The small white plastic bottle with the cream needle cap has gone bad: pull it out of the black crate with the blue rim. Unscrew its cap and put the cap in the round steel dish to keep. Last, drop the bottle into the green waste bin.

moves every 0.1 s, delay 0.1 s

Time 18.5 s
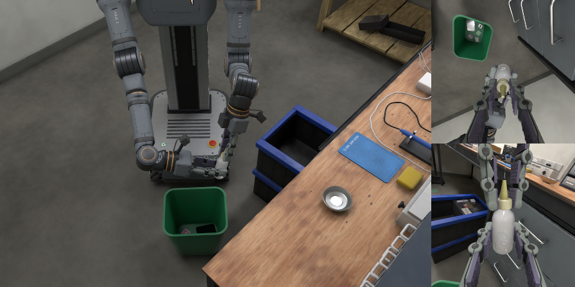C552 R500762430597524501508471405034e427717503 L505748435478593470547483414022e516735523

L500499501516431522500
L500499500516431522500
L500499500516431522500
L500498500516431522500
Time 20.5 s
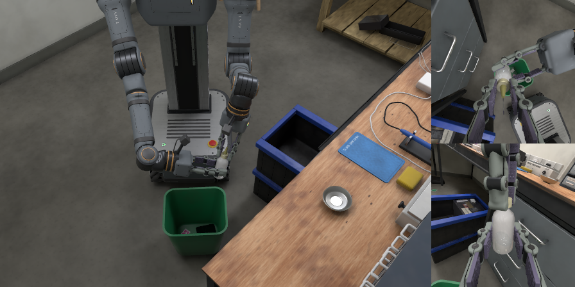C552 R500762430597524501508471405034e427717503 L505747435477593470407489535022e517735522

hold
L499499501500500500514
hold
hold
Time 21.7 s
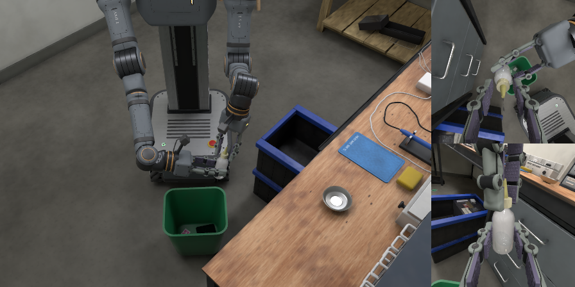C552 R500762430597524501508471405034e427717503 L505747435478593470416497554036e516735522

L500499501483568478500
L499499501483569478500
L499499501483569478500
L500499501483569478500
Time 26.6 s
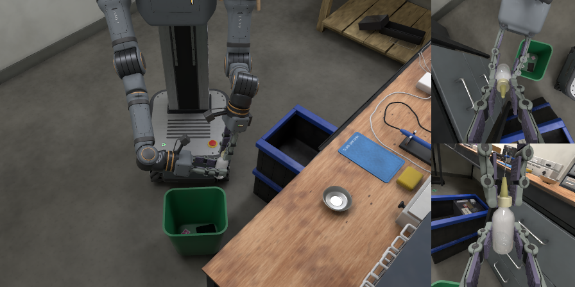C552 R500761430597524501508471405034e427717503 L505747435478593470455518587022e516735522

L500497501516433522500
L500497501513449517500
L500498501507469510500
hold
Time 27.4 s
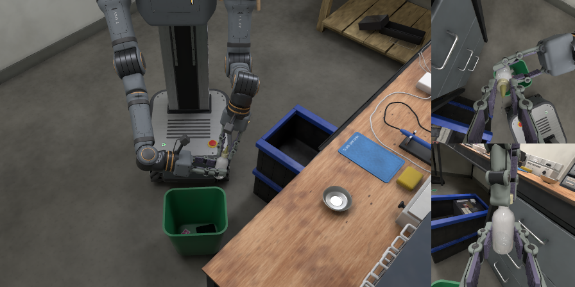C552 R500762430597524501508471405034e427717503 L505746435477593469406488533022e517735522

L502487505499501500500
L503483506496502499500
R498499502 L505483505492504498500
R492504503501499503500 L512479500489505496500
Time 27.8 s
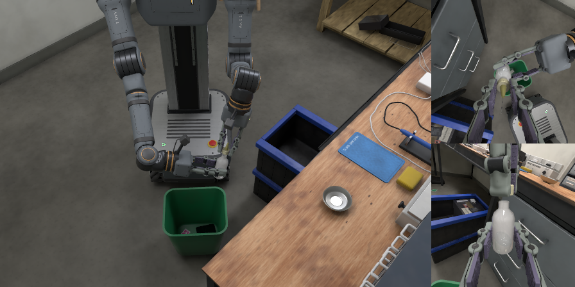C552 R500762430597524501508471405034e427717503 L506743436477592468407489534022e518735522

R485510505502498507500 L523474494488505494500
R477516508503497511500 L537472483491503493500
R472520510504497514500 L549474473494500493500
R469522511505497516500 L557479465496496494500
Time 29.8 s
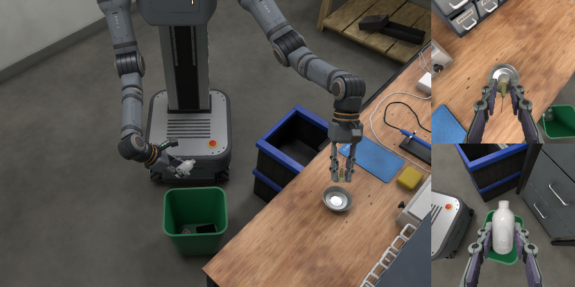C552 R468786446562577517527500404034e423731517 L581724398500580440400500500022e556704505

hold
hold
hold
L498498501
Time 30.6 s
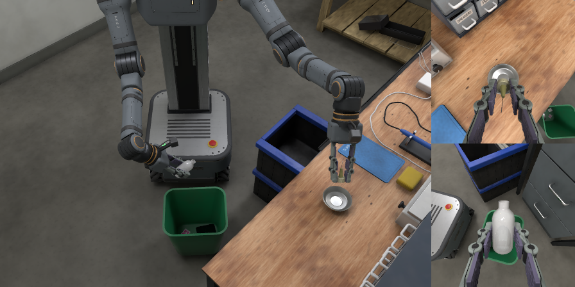C552 R468786446562576517527500404034e423730516 L580724398500580440400500500022e556704505

L500504491499499500500
L500509480
L500515473500499500500
L499518474
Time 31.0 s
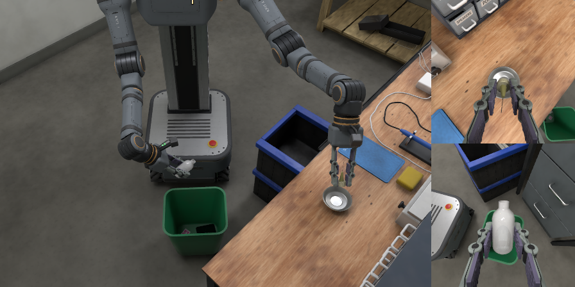C552 R468786446562577517527500404034e423730516 L581726394500580440400500500022e554702503

L499520483501499499500
R500499501 L498521491502500499500
L499520498
L498518500501500500500
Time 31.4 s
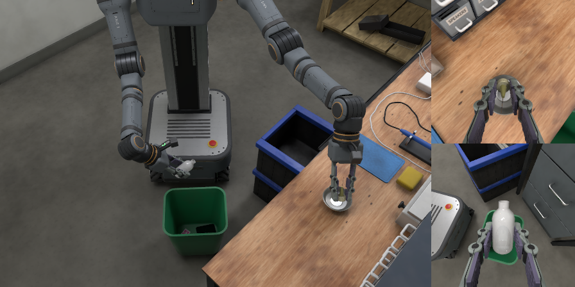C552 R468786446562577517527500404034e423730516 L581733388501581442400500499022e550695497

L499512502
hold
hold
hold
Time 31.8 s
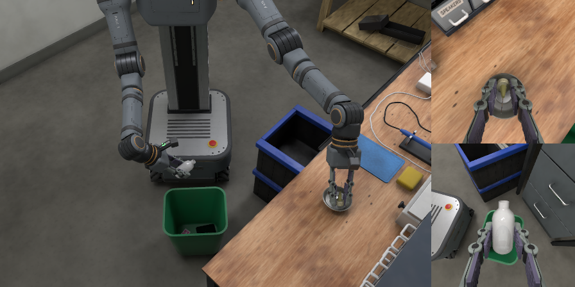C552 R468786446562576517527500404034e423730516 L581737388500582442400500499022e549694496

hold
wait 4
L499498502500500500510
L499498502500500500508
hold
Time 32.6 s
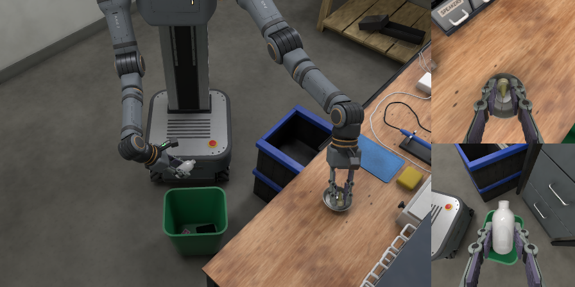C552 R468786446562576517527500404034e423730516 L581737388500582442400500499022e550694496

hold
hold
hold
L498495503
L498490505
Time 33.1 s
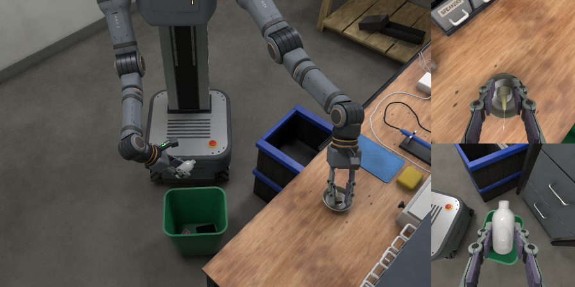C552 R468786446562577517527500404034e423730516 L581737388500582442400500499030e550694496

R498500500 L499480508
R496502499501500499500 L499469512
R494506497 L500455514498500500500
R493510496501500498500 L500445514496500501500
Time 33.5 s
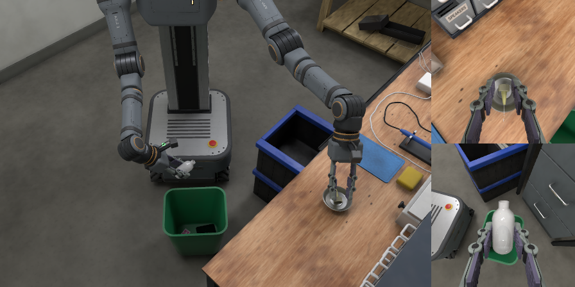C552 R468787446562576518527500404034e423730516 L581730390501581442400500499030e551696498

R496515498 L502437509492500502500
R500517499 L505433501490500502500
R504518502 L507431494488500501500
R506517503 L509431489486499501500
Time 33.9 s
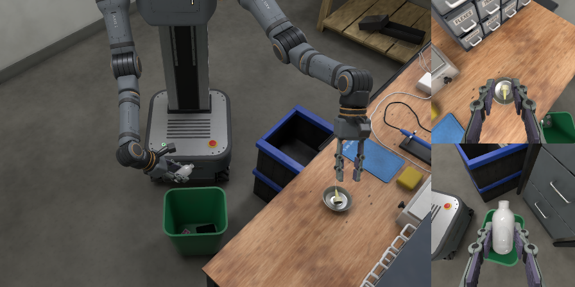C552 R467792445564575519527501404034e421728513 L582711392500576435400499499030e554697500

R508515504499500501500 L509432487486498501500
R509512505 L509432486485498500500
R509509505 L509432486485498500500
R508506505499500501500 L508433487485498500500
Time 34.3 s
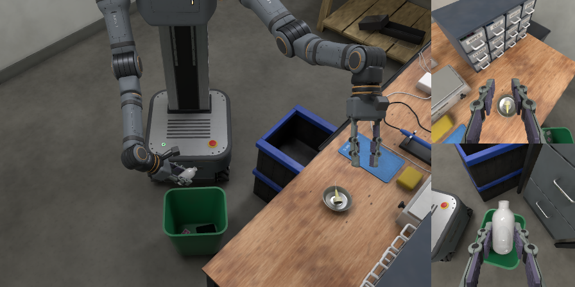C552 R470797445563576518527501404034e422727511 L585690387500566424400497498030e556689498

R507504505 L507438489486498500500
R506503504499500501500 L505447492488498500500
R505502504 L503462495491498499500
L501478498
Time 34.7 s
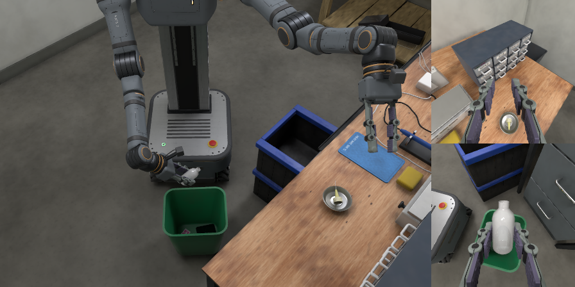C552 R472799447562576518528500404034e424727512 L588671383502554416400497496030e556679496

hold
hold
L499498501
hold
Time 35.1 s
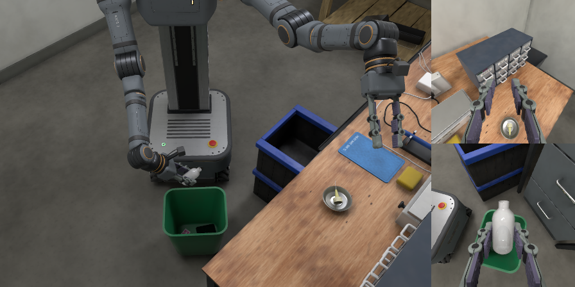C552 R473799447562577518527500404034e424727512 L588667383503551414400497495030e555678496

hold
hold
R499501501e500501498 L499501502
R499505501e500505498 L499505502e499504499
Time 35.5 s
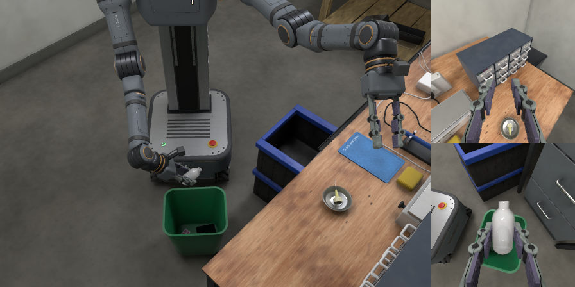C552 R473799447562576518527500404034e424727512 L589667383503551414400497495030e555677496

R499511501e500512498 L499512502e499510499
R499518501e500518498 L499518501e499516499
R499524501e500523497 L499524501e499522499
R499529501e499524496 L498528501e499527499
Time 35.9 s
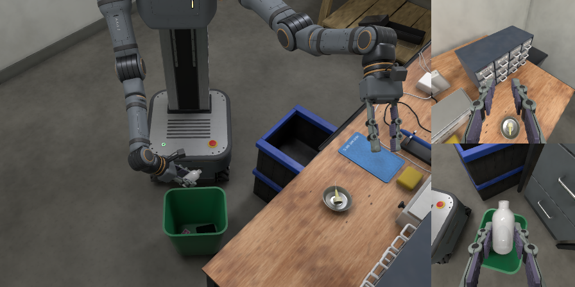C552 R473803447562577518527500404034e424730512 L589672383503551414400497495030e555681496

R500532500e499523494 L498532502e500531500
R500532501e499524495 L498532502e500531500
R500530501e500525496 L499530502e500529500
R499528501e500527498 L499527502e499526499
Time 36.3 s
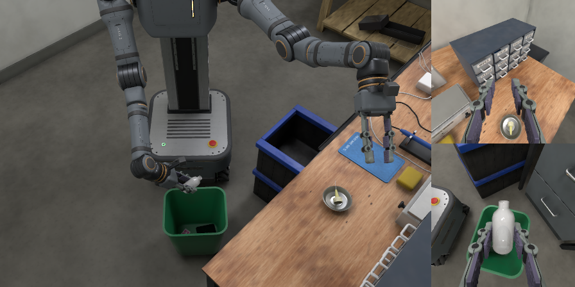C552 R473814447562576518527500404034e424738511 L588682383503551414400497495030e556691496

R499527501e500527498 L499526502e499526499
R499527501e500527498 L499527502e499526499
R499528501e500527498 L499528501e499527499
R499528501e500527498 L499529501e499527499
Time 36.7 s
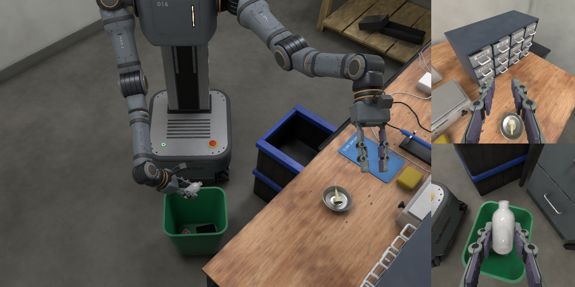C552 R473824447562576518527500404034e424748511 L588692383503551414400497495030e556700496

R499527501e500528499 L499527501e499526499
R500527501e500528499 L498527502e499526499
R500527501e500528498 L499527502e499527499
R500528501e500528498 L499528502e499527499
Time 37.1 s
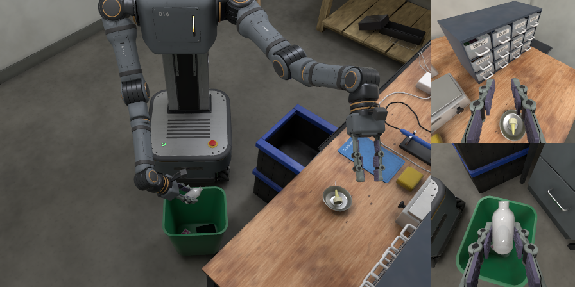C552 R473833447562576518527500404034e424757511 L588701383503551414400497495030e556710496

R499528501e500528498 L499528501e499527499
R499528501e500527498 L499528501e499527499
R499527501e500527498 L498527501e499527499
R500527501e500527498 L499527502e499527499
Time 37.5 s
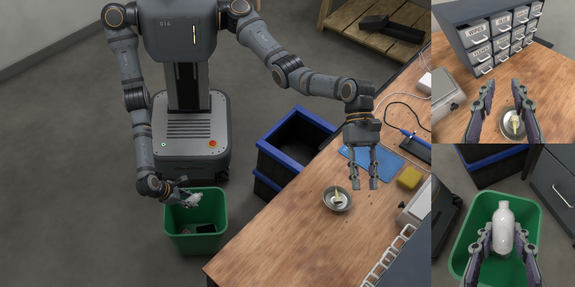C552 R473843447562576518527500404034e424767511 L589711383503551414400497495030e556719496

R500527501e500528499 L499527502e499526499
R500528501e500528498 L499528502e499527499
R500527501e500528499 L499527501e499527499
R499526501e500528499 L499526501e499526499
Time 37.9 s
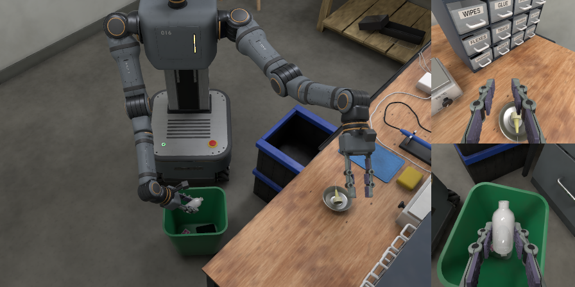C552 R473852447562576518527500404034e424776511 L589720383503551414400497495030e556728496

R499522500e500529501 L499522501e499522499
R499518501e501526502 L499517502e499518498
R500511501e501518501 L499511502
hold
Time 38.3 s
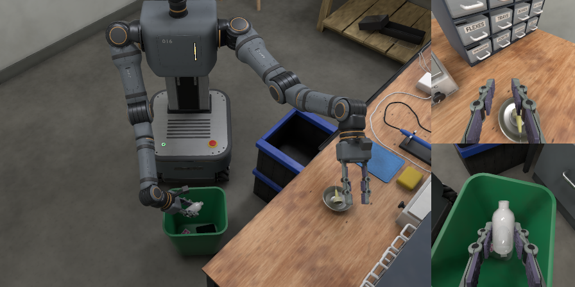C552 R473859447562577518527500404034e424786512 L589728383503551414400497495030e555737496

R500501501
hold
hold
R499499500500500500521 L498493505
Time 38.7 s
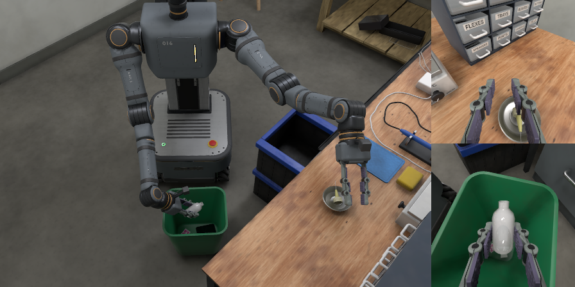C552 R473860447562576518528500404034e424788512 L589728383503551414400497495030e555738496

R499497500 L496485509
R496488500 L495476514
R492478500 L494471517
R489467499 L494470518
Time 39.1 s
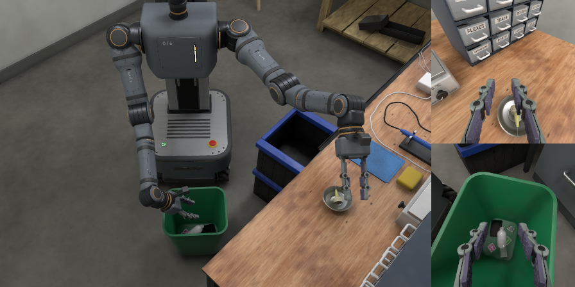C552 R472859447562577518527500404055e424788512 L588724385503551414400497495030e556739496

R487462498 L494472517
R488464498 L495477514
R489470499 L496481511
R493480500 L497487507
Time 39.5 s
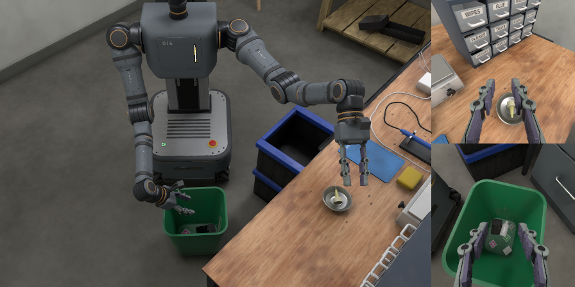C552 R469848446562577517527500404055e423791516 L586716390503551414400497495030e557737496

hold
hold
L499499501
hold
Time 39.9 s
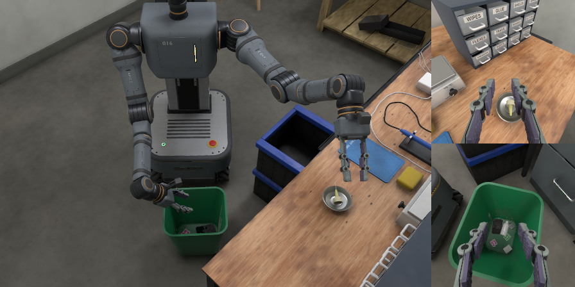C552 R467844446562577518527500404055e423792516 L586713391503551414400497495030e557736496

hold
hold
hold
hold
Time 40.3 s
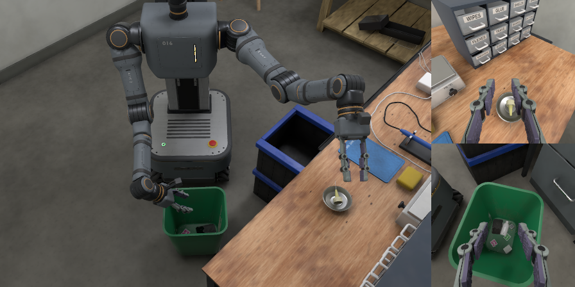C552 R467844446562577518528500404055e423792516 L586714391503551414400497495030e557736496

L499499500
hold
hold
hold
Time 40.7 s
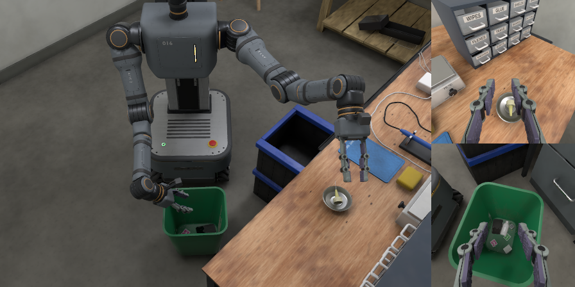C552 R467844446562577518528500404055e423792516 L586714391503551414400497495030e557736496

hold
hold
hold
hold
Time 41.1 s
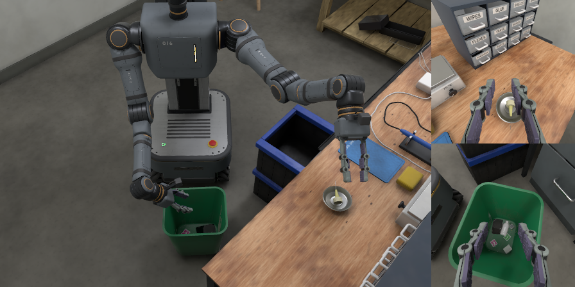C552 R467844446562577518528500404055e423792516 L586714391503551414400497495030e557736496

hold
hold
hold
hold
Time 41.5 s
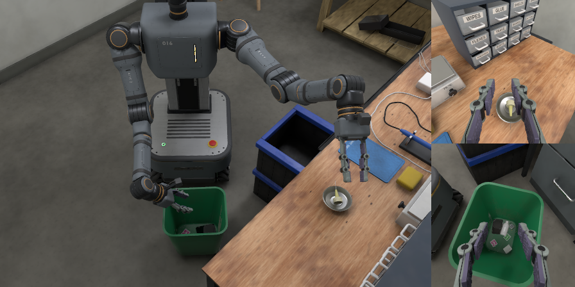C552 R467844446562577518528500404055e423792516 L586714391503551414400497495030e557736496

hold
hold
hold
hold
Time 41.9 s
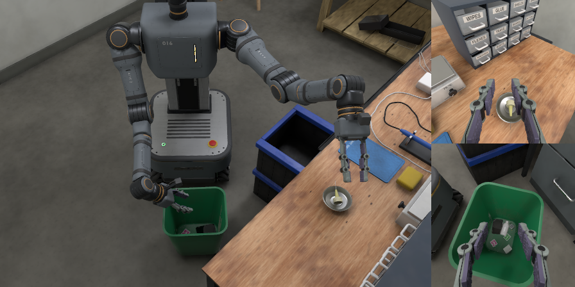C552 R467844446562577518528500404055e423792516 L586714391503551414400497495030e557736496

hold
hold
hold
hold
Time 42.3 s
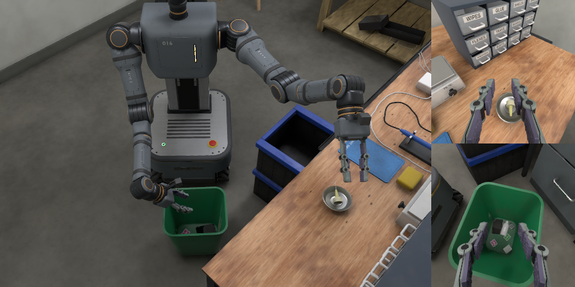C552 R467844446562577518528500404055e423792516 L586714391503551414400497495030e557736496

hold
hold
hold
hold
